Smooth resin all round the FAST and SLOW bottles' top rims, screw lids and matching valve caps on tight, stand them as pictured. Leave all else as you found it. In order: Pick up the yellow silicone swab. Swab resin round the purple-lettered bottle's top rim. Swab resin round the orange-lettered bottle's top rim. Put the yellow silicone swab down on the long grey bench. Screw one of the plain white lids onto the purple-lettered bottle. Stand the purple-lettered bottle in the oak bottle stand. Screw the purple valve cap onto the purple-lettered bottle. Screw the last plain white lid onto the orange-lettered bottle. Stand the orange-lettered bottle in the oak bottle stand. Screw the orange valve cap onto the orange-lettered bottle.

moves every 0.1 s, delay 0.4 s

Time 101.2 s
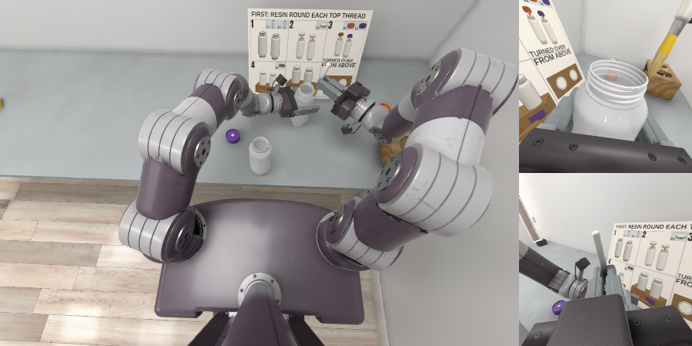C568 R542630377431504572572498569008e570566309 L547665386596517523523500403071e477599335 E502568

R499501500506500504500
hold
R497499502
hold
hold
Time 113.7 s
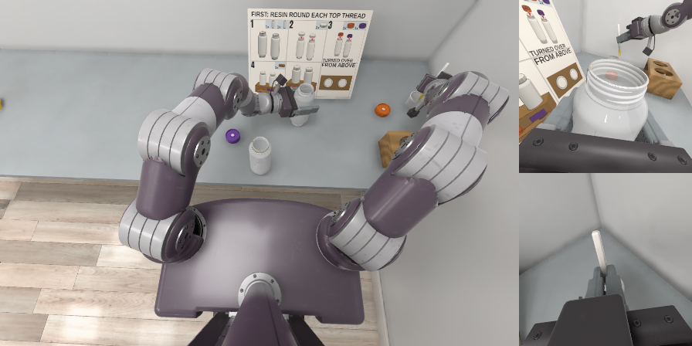C568 R651657403547550573584500446008e590585318 L547665386596518523523500403070e476599335 E502568

R499499501
hold
hold
hold
R503500503
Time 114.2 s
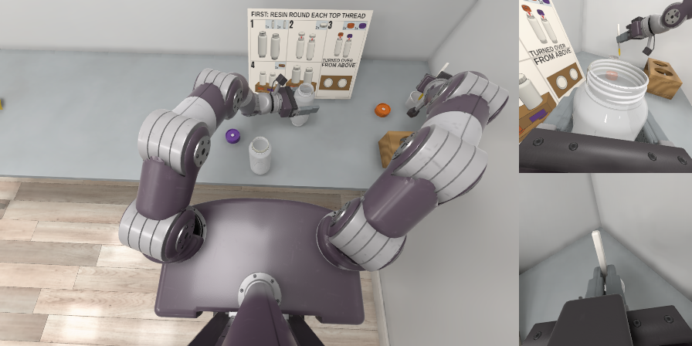C568 R651657403547550573584500446008e590585318 L547665386596518523523500403070e476599335 E502568

R506502508
R510506514
R511512517
R508519512
R504525505
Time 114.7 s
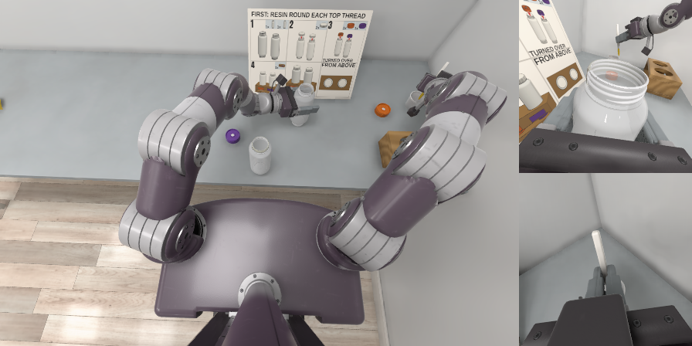C568 R651658404547550573584500446008e590586318 L547665386596518523523500403070e476599335 E502568

R501526501
R499524499
R498518499
R499511499
R499504499
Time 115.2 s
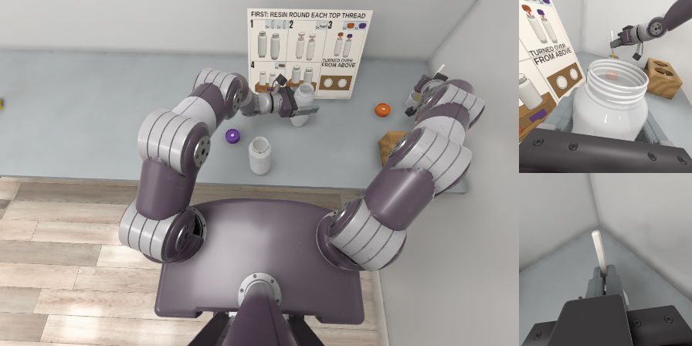C568 R656666410546551573584500446008e593598323 L547665386596518523524500403070e476598334 E502568

hold
hold
hold
hold
hold
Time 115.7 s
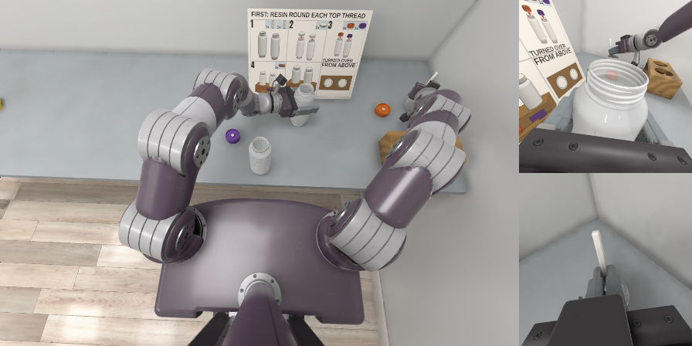C568 R656675410547550573584500446008e594606323 L547665386596518523523500403070e476599335 E502568

hold
hold
R499493500
R499485500
R499475499e498483497
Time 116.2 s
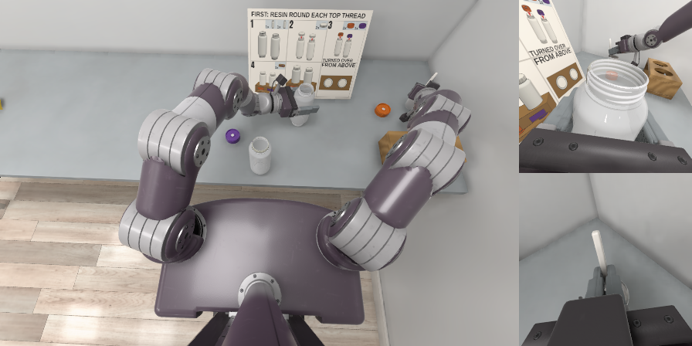C568 R656675410547550573584500446008e594606323 L547665386596518523523500403070e476599335 E502568

R497466499500499500500e497476495
R487465497500496500500
R474468494500491501500
R456474490501485502500
R442477486502480503500
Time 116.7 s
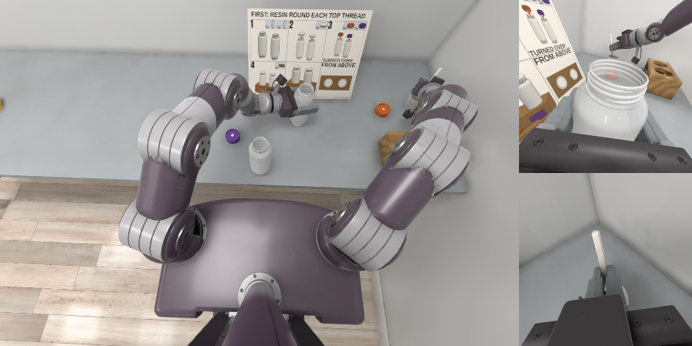C568 R656668410547550573584500446008e593602323 L547665386596518523523500403070e476599335 E502568

R434481484503478503500
R432481484504477503500
R431481483505476503500
R431481482506476503500
R431481482506476502500
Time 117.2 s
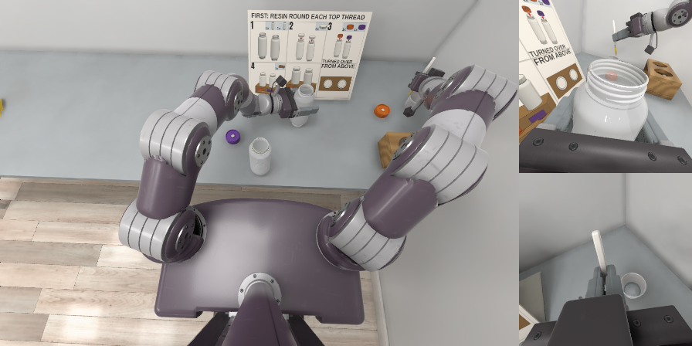C568 R640655406532550581593501463008e589582318 L547666386596517523523500403071e476600335 E502568

R431480482507476502500
R431480482507476502500
R431480481508477502500
R431480481509477502500
R432479480510477503500
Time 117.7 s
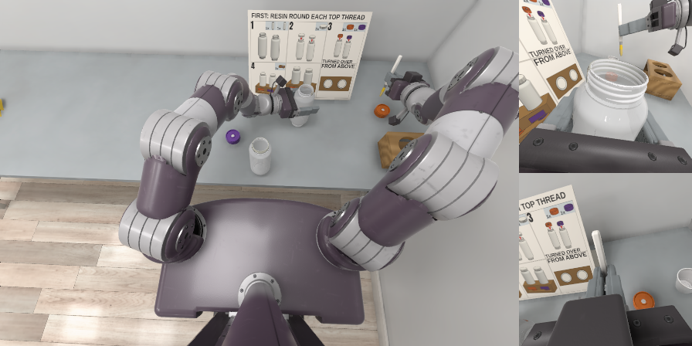C568 R602645396492542591600506506008e582567310 L547666386596517523523500403070e476601335 E502568

R432479479510478503500
R434479479510479503500
R441484482510481502500
R451490485509484502500
R468499490506489502500
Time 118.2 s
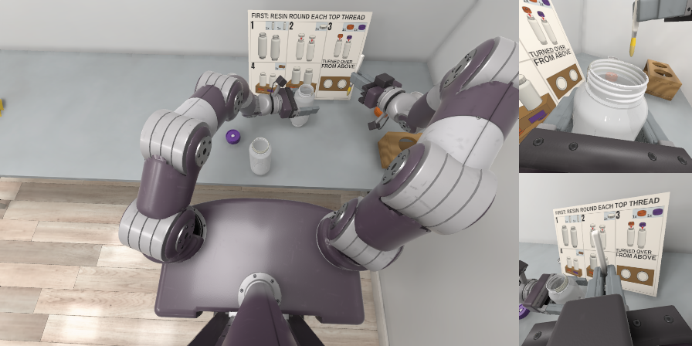C568 R567635386456528585589505545008e575560307 L547666386596517523523500403070e477601335 E502568

R483504495503494501500
R493505499
R497502499
hold
hold
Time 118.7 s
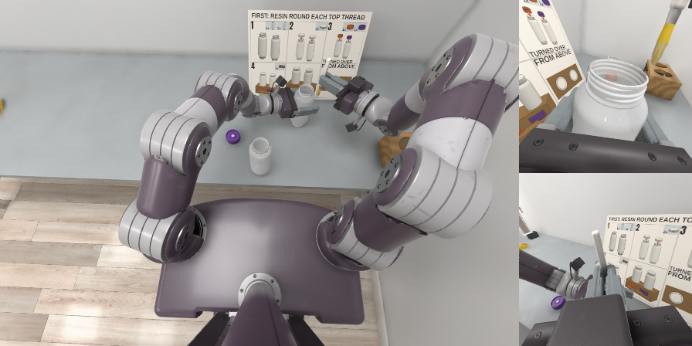C568 R543630379434515574574500567008e569560307 L547666386596517523523500403070e477601335 E502568

R506500503505503507500
R512501506509505515500
R512502504510506519500
R508504499509506519500
R507504496510507519500
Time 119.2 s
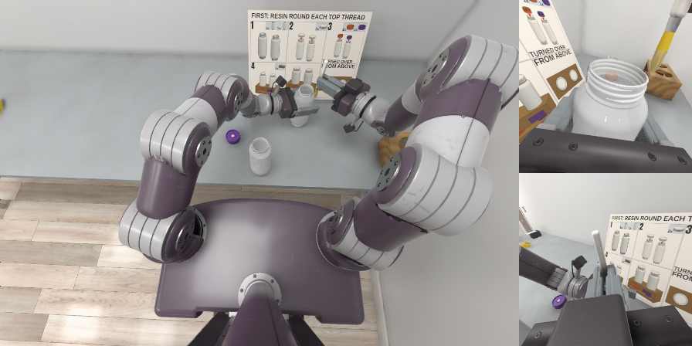C568 R542631379433514573574500567008e568561309 L547666386596517523523500403070e477601335 E502568

R506504496509507519500
R502502498506504513500
R498500500503502506500
hold
R497499500
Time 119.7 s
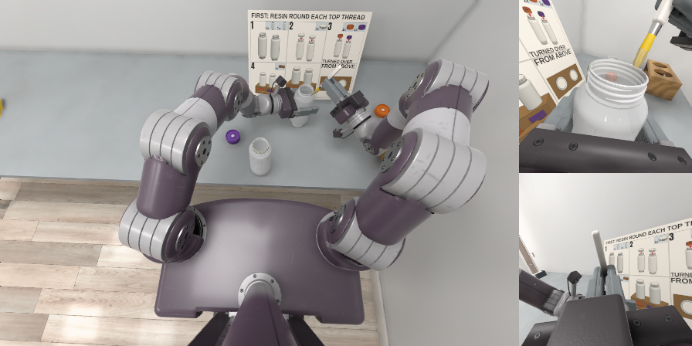C568 R548633379442480579578515561008e574577316 L547666386596517523523500403070e476600335 E502568

hold
hold
hold
hold
R495499499499500501500
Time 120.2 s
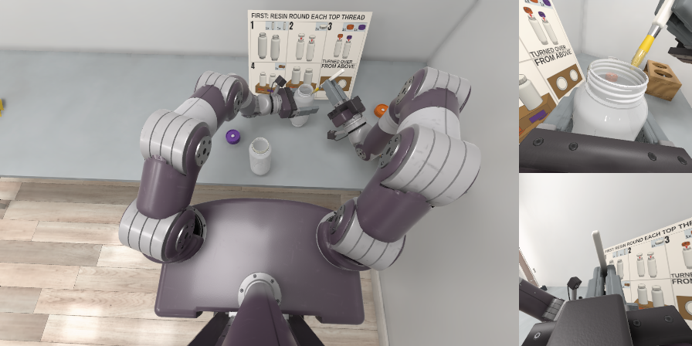C568 R548634379447472580579519559008e573583319 L547666386596517523524500403070e476601335 E502568

R493500498
R492500496
R492500495501497500500
R492499494504495498500
R491499493508494496500
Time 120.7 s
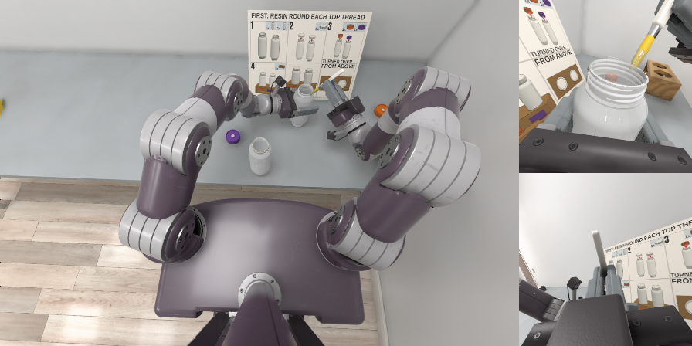C568 R548634379448473581579520558008e573583319 L546666386596516523523500403070e476601335 E502568

R490499493509493494500
R491499493510493493500
R490499494509493492500
R490499494508493491500
R489499495508493490500
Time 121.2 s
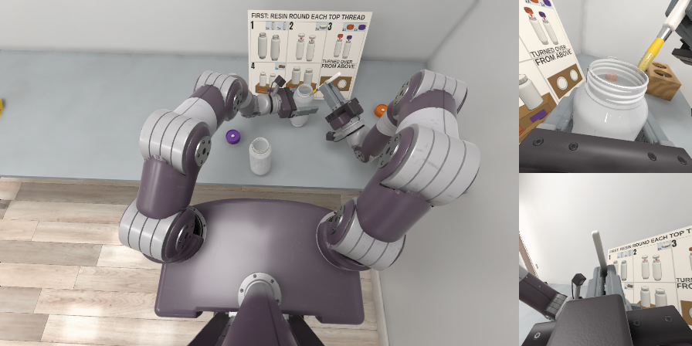C568 R545634376443469576578510562008e573585319 L546666386596516523523500403070e476601335 E502568

R489499496507494490500
R489499497506494489500
R489499497506494489500
R489499498505494489500
R489499499504494489500
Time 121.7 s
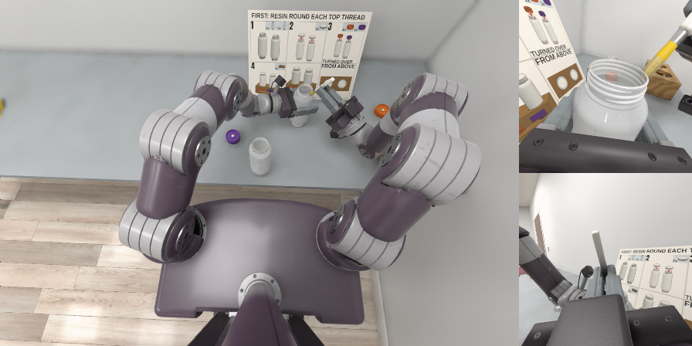C568 R542634374430469565570488570008e575586319 L546666386596517523523499403070e476600335 E502568

R489499500503495489500
R488498500503495489500
R488498501502495489500
R488498502501495489500
R488498503501496490500
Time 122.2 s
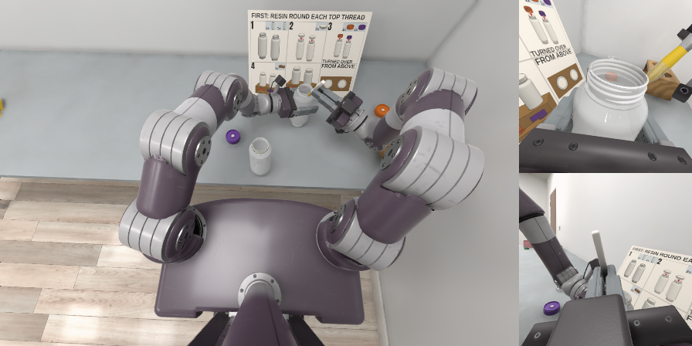C568 R538634372421479557561471574008e574582317 L546666386596517523523499403070e476601335 E502568

R488498504501497491500
R489499505499498490500
R489499505499498491500
R489498506499498492500
R489498507498498492500
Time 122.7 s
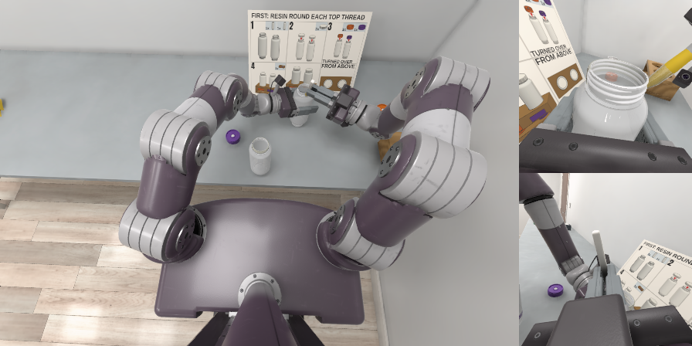C568 R534634373414498551547458578008e571575315 L546666387596517523523499403070e476601336 E502568

R489498508498498493500
R490498508498499494500
R491498509498500495500
R491498510498501495500
R491498511498501495500
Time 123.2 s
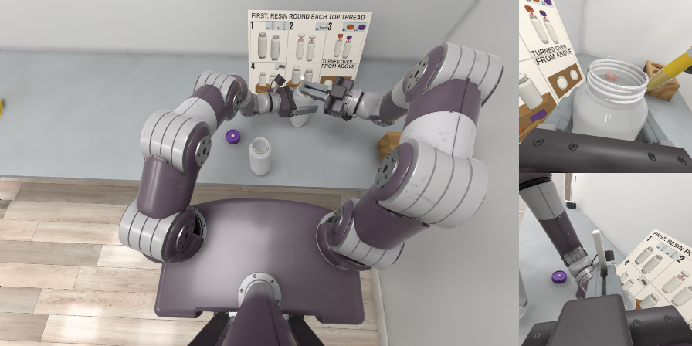C568 R530634375414518548537457582008e567567313 L546666387596516522523498403070e476601336 E502568

R492498511498501496500
R494497508
R496497506503500500500
hold
hold
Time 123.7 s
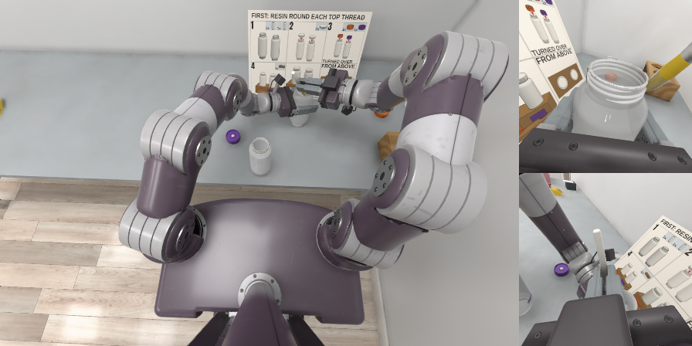C568 R527634377418532547535462586008e562561311 L546666387596517522523497403070e476601336 E502568

hold
hold
hold
hold
hold
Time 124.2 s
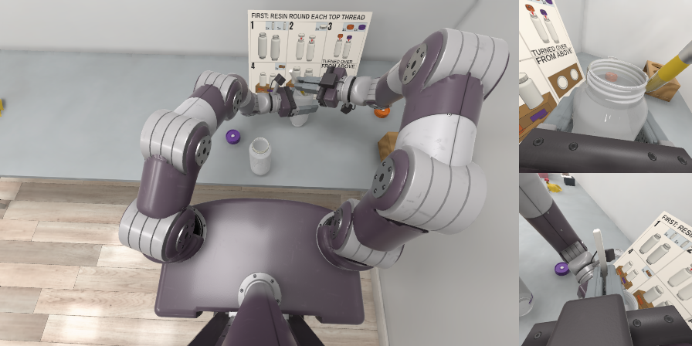C568 R526634378419535547535465587008e561560310 L546666387596517522523497403070e476601336 E502568

hold
R506497496512497509500
R513496489519496515500
R515498490516498513500
R512498495508500507500
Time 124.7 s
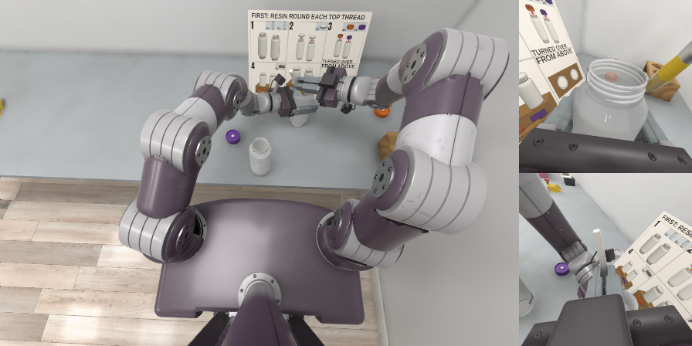C568 R526634378419535547535465587008e561560310 L546666387596517522523497403070e476601336 E502568

R511499498505501505500
R511499498505502507500
R512499499505503509500
R512499499504503511500
R511499499503503512500
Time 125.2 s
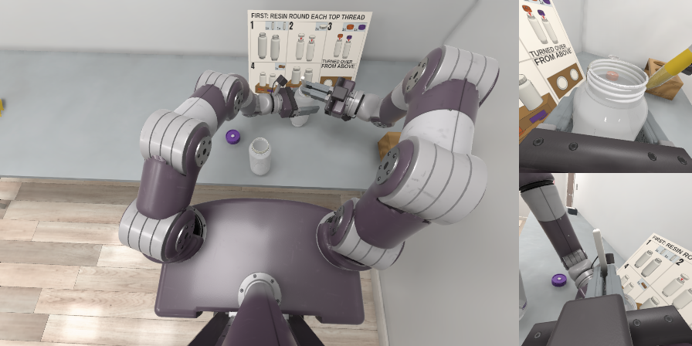C568 R531634374413510548539457581008e568568313 L547666386596518523524500403070e477600335 E502568

R509499500502504512500
R509499500501504513500
R509499501499504513500
R508499502498504511500
R506499502498504509500
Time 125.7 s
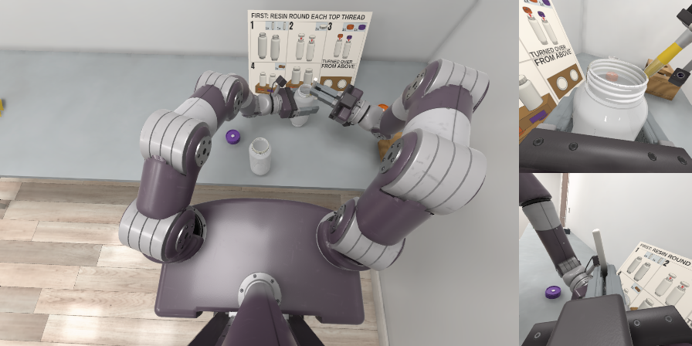C568 R537634373415491552551461577008e573577316 L547666386596517523524501403070e476600335 E502568

R506499502498504509500
R505499502498504509500
R504500502497503508500
R504499502496503508500
R504499503495504508500
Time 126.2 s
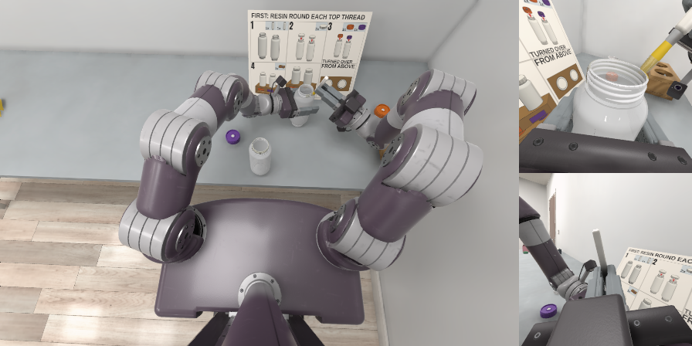C568 R541634374421476557562472574008e576584318 L547666386596517523523501403070e476600335 E502568

R504499503495504508500
R504499503495504507500
R504500503495504507500
R503499504494504507500
R503499504494504506500
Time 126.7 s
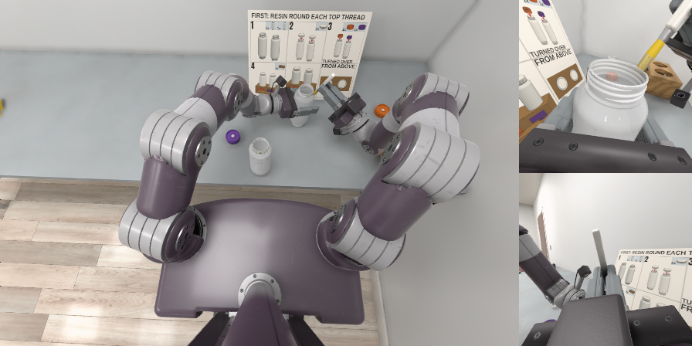C568 R544634376431468565570489570008e576587319 L547666386596517523523501403070e476600335 E502568

hold
R500499500499501501500
hold
hold
hold
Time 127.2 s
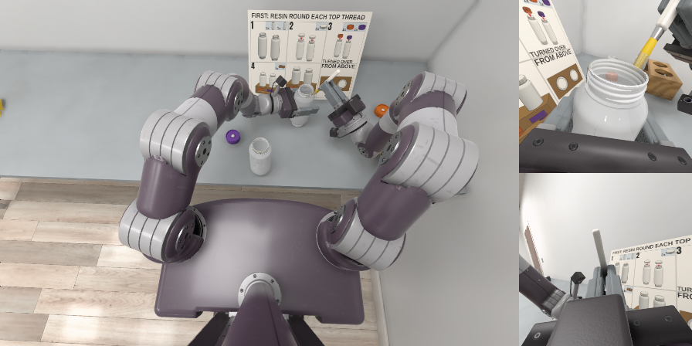C568 R547634378439467572575504566008e575587320 L547666386596517523523501403070e477600335 E502568

hold
R499499495502500502500
R499498490506500504500
R495499486511496499500
R490500485515492491500
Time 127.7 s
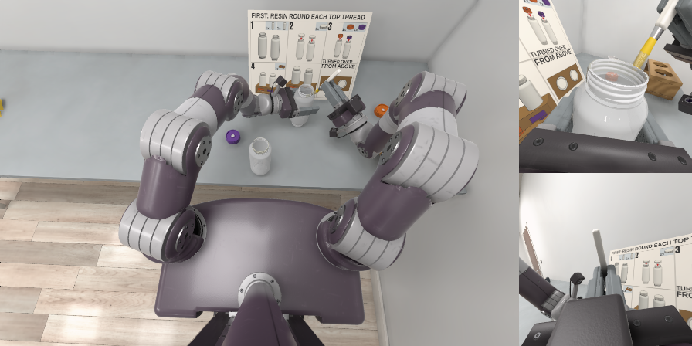C568 R547634378440467573576505565008e575587320 L547666386596517523523501403070e477600335 E502568

R486500487515490484500
R483499490512489481500
R481499494508490479500
R482499498505491480500
R488499502503495487500
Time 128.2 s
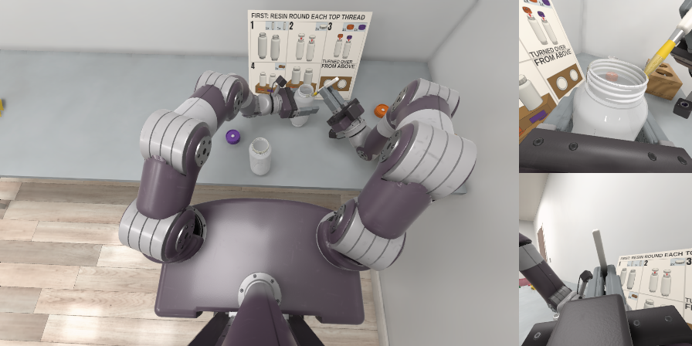C568 R544634373432460562570490570008e576591320 L547666386596517523523501403070e476600335 E502568

R495500504501498495500
R498500504500500499500
hold
hold
R499500502
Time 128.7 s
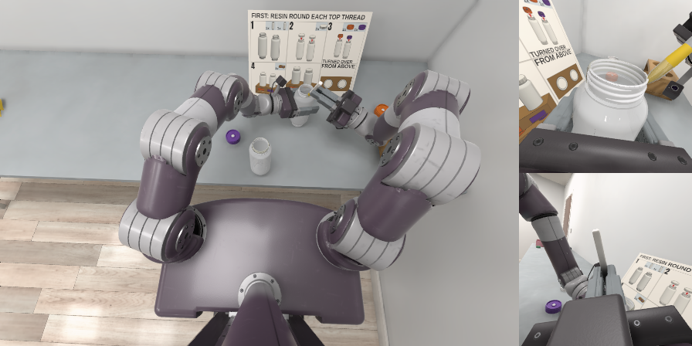C568 R537634372415476547553463576008e575585319 L547666386596517523523500403070e477601335 E502568

hold
hold
R501500502
R504500503
R505500504501501501500
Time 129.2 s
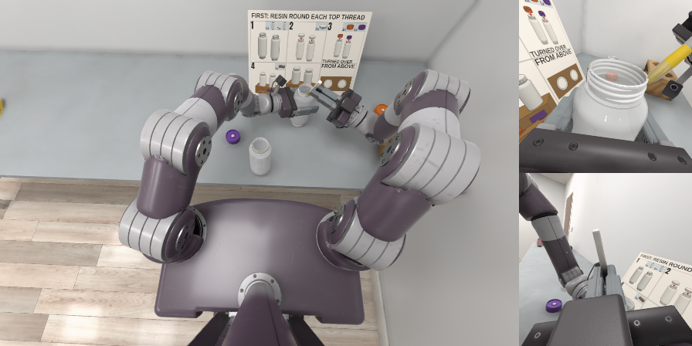C568 R537634372415477547552463577008e575585320 L547666387596517523523500403070e476601335 E502568

R506499504501503503500
R507499503500504505500
R507499503500505507500
R507499504500505509500
R507499504499505509500
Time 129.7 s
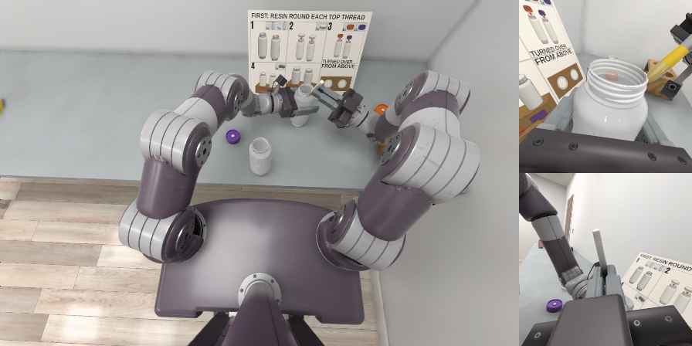C568 R538634372415476546552464577008e575586320 L547666387596518523524499403070e477600335 E502568

R506499504498505509500
R506499504498506509500
R505499504497506509500
R505499504496505508500
R505499504496505508500
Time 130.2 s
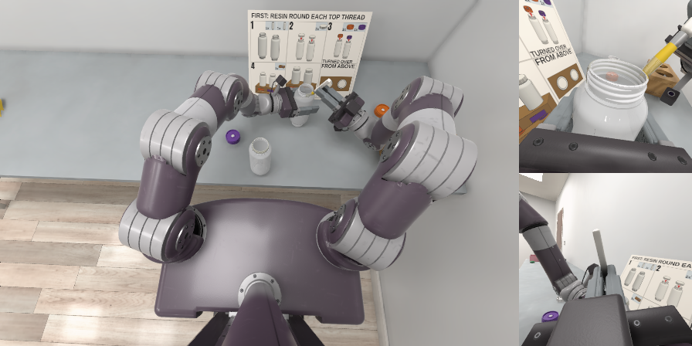C568 R541634373421467551560473575008e576590321 L547666386596517523524500403070e476600335 E502568

R505499505496505509500
R504499505495505509500
R504499505494505508500
R503499505494505507500
R503499504494505507500
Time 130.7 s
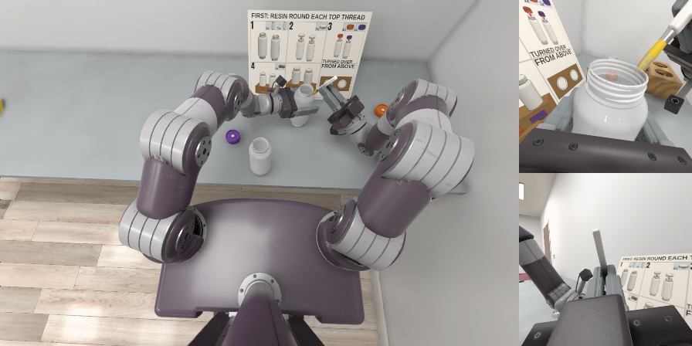C568 R545634375431460560569488571008e576592321 L547666386596517523524500403070e476600335 E502568

hold
hold
hold
hold
R501498499495503504500
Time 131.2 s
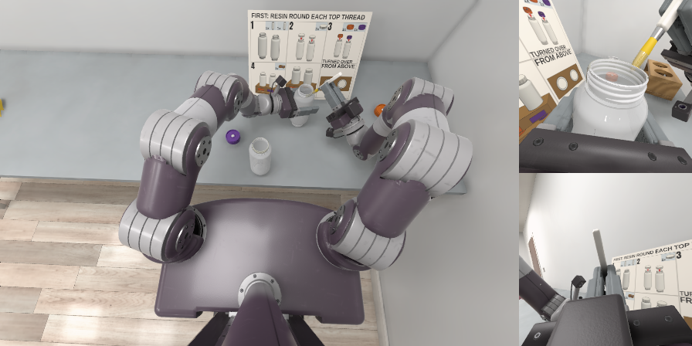C568 R547634378442458570575505566008e574592322 L547666386596517523523500403070e476601335 E502568

R503498497492505506500
R498499491501499499500
R490500485513492489500
R484499484517488482500
R482499487516488478500
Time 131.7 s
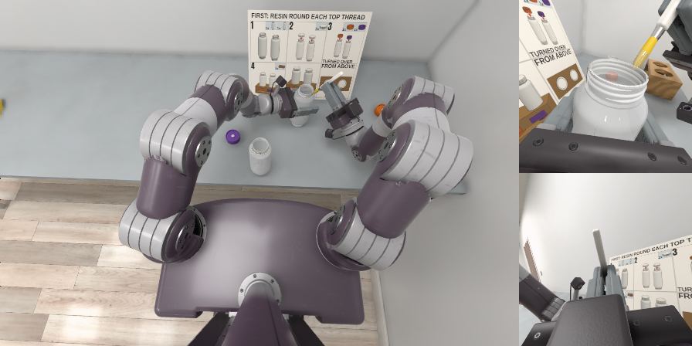C568 R548634378446459574577512562008e574591322 L547666386596517523523501403070e476600335 E502568

R481499491512489479500
R484500496507491481500
R488499501504494487500
R493499503502497492500
R494499502500498496500
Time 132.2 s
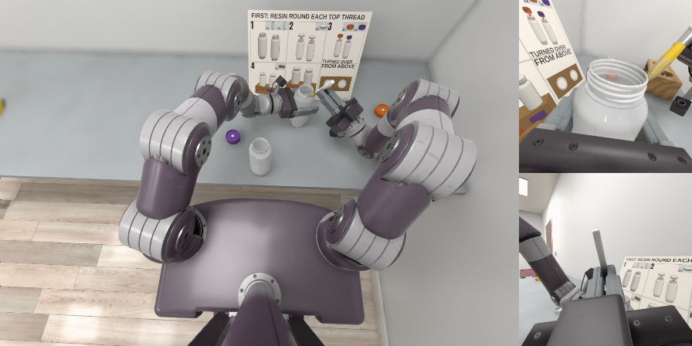C568 R542634371427462556566480572008e576591320 L547666386596517523523501403070e476600335 E502568

R493499500500499496500
R491499500501498494500
R490499500501497491500
R490499501500497490500
R490499502499497490500
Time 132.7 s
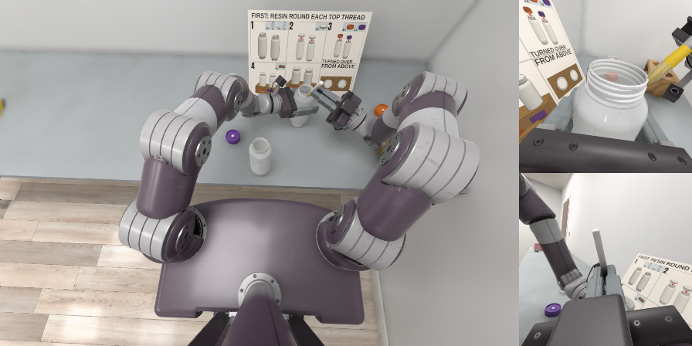C568 R537634372417473548555466576008e575586320 L547666386596517523523500403070e476601335 E502568

R490499503499497490500
R490498504499498490500
R491498504498499491500
R491498505498499492500
R491499506497499492500
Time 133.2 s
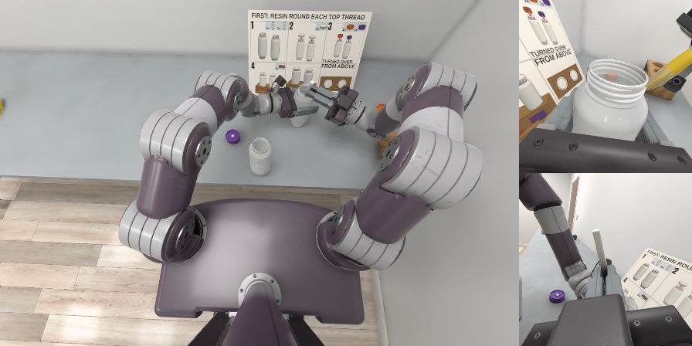C568 R533634372411490544544458579008e572580318 L547666386596517523523500403070e476601335 E502568

R491499507497500493500
R492498508497501494500
R492498508497501494500
R492498509497501495500
R492498510498502496500
